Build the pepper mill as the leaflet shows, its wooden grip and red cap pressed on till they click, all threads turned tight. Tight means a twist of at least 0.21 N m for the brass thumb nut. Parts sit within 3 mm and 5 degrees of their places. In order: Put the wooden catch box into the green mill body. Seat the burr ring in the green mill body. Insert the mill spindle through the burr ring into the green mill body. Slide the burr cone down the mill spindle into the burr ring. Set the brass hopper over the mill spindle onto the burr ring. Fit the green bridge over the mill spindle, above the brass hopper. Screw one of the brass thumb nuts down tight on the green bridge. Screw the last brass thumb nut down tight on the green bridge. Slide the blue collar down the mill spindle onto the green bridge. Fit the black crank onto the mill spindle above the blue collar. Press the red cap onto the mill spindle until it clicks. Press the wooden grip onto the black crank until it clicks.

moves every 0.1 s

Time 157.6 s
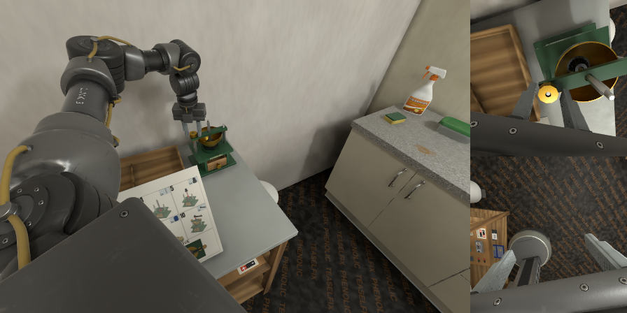C544 R647592255500600500575500433110e637511195 L459630414500600500600500508038e426546366 E542544

L499500500500465500500
hold
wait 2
L500500500500500500500
L500500500500500500490
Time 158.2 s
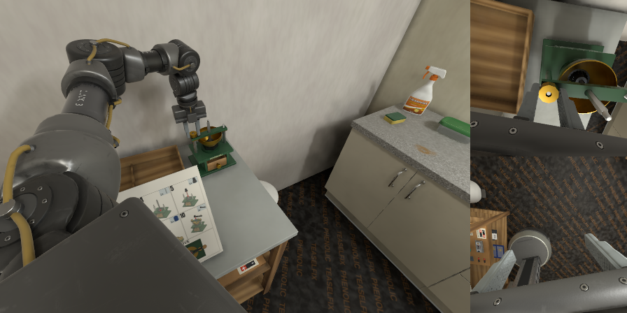C544 R647592255500600500575500433110e637511196 L459631414500600500592500538029e426547366 E542544

hold
hold
L500500500500525500500
L500500500500549500500
L501500500500557500500e502493500
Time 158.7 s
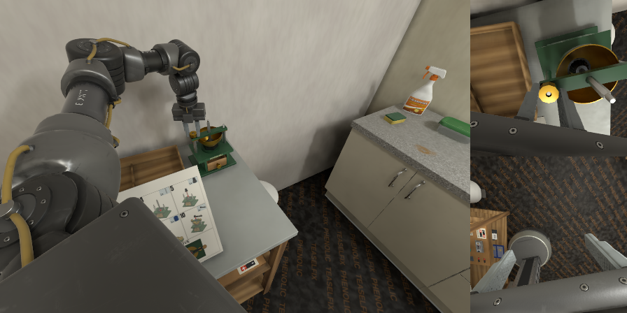C544 R647592255500600500575500433110e637511196 L459631414500600500600500493029e426547366 E542544

L501500500500559500500
L501500500500560500500
L501500500500560500500
L501500500500560500500e503492500
